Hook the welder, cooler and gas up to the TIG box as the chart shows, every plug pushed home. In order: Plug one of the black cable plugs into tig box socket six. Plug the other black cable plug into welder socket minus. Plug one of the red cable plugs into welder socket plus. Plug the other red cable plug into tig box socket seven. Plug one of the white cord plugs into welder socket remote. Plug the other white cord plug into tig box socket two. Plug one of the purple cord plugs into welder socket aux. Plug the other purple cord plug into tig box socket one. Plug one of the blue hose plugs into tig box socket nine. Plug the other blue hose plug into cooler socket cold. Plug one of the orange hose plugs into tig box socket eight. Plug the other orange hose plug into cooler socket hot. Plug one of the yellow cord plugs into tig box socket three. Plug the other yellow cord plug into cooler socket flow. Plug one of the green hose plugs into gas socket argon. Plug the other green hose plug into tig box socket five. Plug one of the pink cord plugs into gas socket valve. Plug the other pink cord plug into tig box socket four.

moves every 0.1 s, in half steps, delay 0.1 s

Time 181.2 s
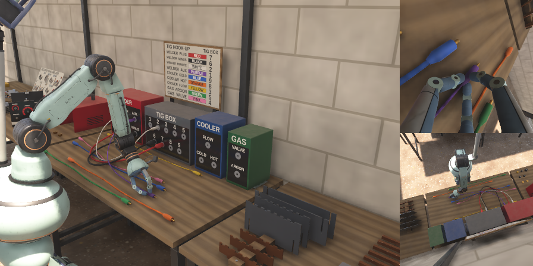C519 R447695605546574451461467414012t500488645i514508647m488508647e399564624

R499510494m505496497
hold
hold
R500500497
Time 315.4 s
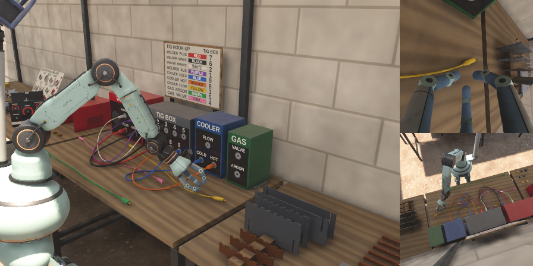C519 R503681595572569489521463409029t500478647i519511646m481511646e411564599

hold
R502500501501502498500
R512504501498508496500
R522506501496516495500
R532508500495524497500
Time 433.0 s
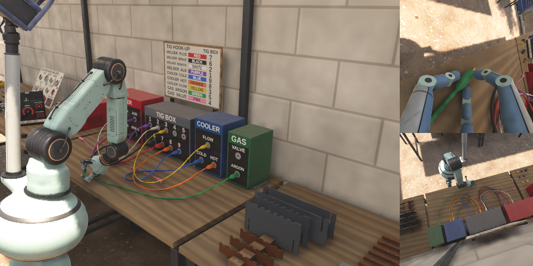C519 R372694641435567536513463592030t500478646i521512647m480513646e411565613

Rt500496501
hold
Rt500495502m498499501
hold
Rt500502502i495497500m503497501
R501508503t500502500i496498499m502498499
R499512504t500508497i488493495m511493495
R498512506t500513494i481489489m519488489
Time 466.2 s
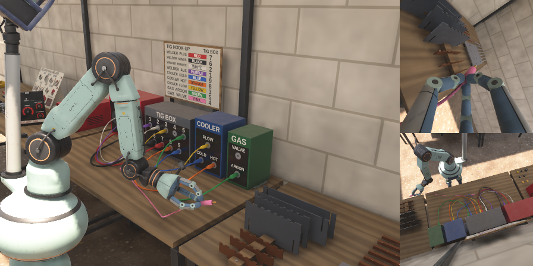C519 R502656515588531465483452414006t500488645i508504644m489506646e428552550

Rt499509495
hold
hold
hold
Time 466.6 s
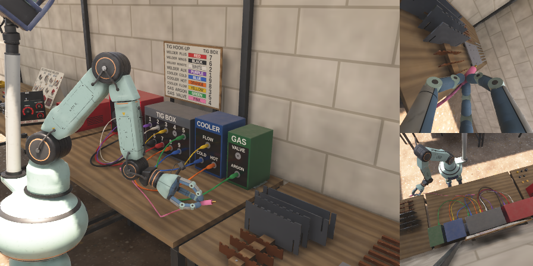C519 R502656515588531465483452414007t500488645i508504644m489506646e428552550

R507496512501492498500
R515494525499482497500
R522492539499472497500
R527492550499464497500
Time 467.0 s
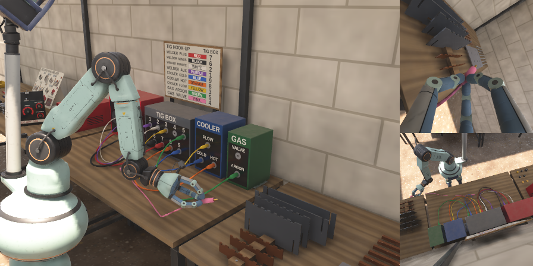C519 R504655518591530471488452413007t500488645i508504644m489506646e428552550

R528490555499460497500t499509495i500499500m509490493
R527492557499460497500t499511494i499498500m511489492
R527492560502460497500t499512493i498498499m512488491
R528494562502460497500t499512493m512487491
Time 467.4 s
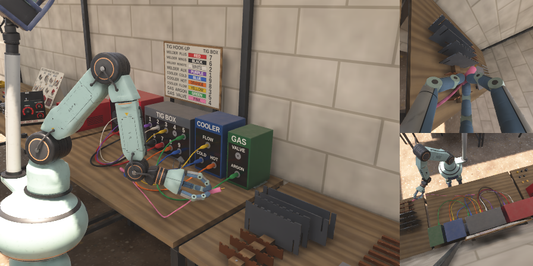C519 R510653530596528497511452413007t500488645i508504644m489506646e428552548

R524496565501458498500t499512493
R521496568500458500500t499512494
R520496574502460501500t500506498i490495494m511495494
R518498580501460503500
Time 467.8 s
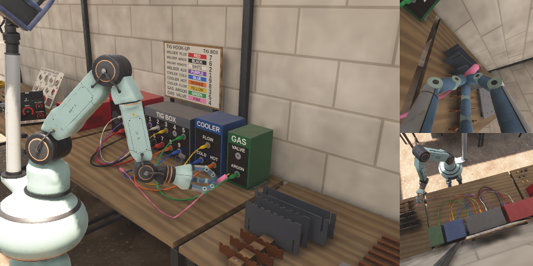C519 R515652545593527525536452420001t500491643i507503644m491503644e430554546

R515500581499462502500
R513502584499462502500t500506497i491495495m511494494
R510504584498464503500m511494493
R507504585497468505500t500507497
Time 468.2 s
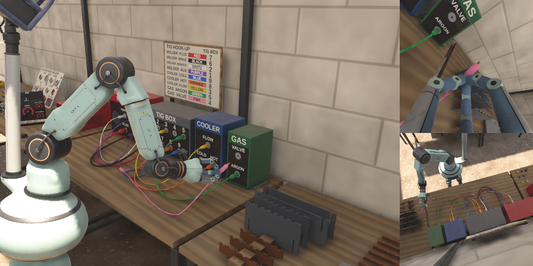C519 R518652564581528551558452434000t500492644i505503643m492504645e432556549

R507506585497472505500i491495494m512494493
R509506586497476505500t500505498i493496496m510495495
R512508586494482508500i494497496m508495495
R516510586492486512500t500504498i495497497m508496495
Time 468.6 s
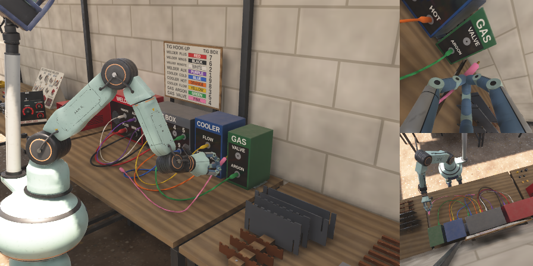C519 R520653584568533566572453449000t500492644i505503644m492504645e434558554

R524512582489490517500t500503499i496498498m506496497
R533516576485492521500t500504498i494497496m508496495
R536516564486496520500t500506498i493496496m509495495
R537512552488498514500t500507496i491495494m511494493
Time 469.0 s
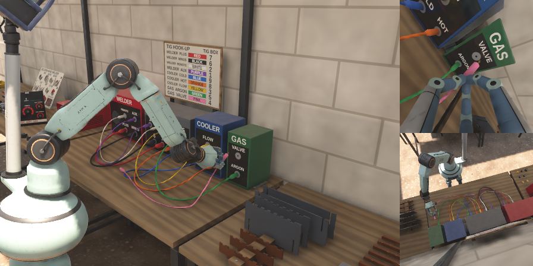C519 R525656602557546568582458460000t500492645i506503644m493504645e435559563

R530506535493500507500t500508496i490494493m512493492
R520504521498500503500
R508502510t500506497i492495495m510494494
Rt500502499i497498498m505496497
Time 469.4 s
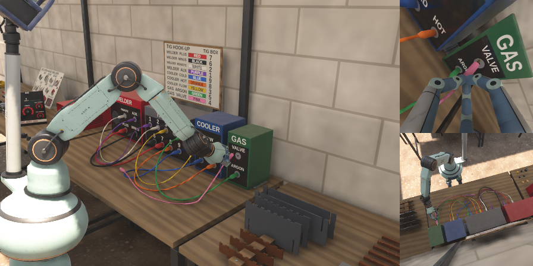C519 R532659611553554566585462462000t500492645i505503644m493505645e437563567

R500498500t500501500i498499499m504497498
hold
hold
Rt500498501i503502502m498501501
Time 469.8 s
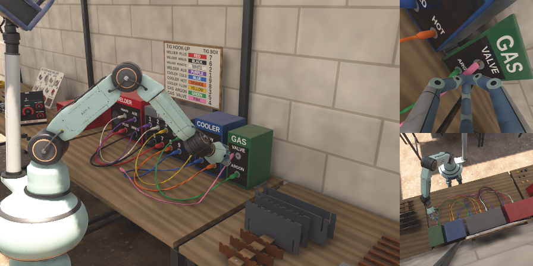C519 R532659611553554566585462462000t500492645i506504644m493504645e437563568

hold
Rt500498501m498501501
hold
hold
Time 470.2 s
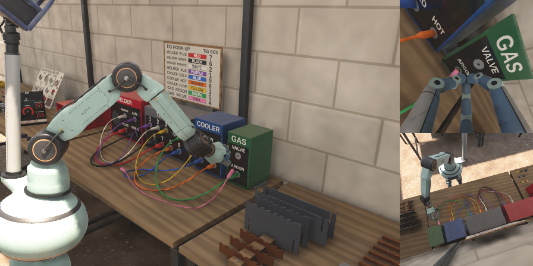C519 R532659611553553566585462462004t500490646i509505646m491505646e437563568

hold
R502508501502498497500t500487500i511506500m489507500
R503516499503496495500t500484500i514508500m486508500
R504524501507494493500
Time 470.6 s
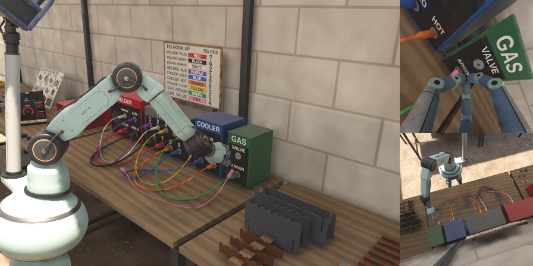C519 R532659611553553566584462463009t500487646i511506646m490506646e438563568

R506530502510492490500t500494500
R506534502511492488500
R506536502511492488500
R506534502511492488500
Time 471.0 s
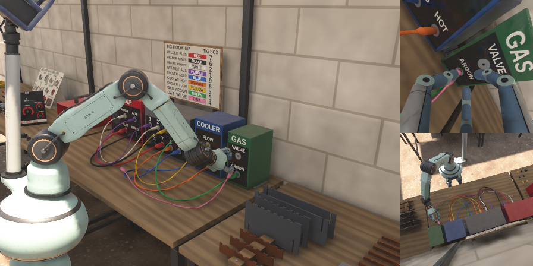C519 R533665612553545572584458465036t500474646i522513646m478513646e444571566

R504532501510492490500
R504526501508494491500
R504518501505496493500
R502508501502498497500
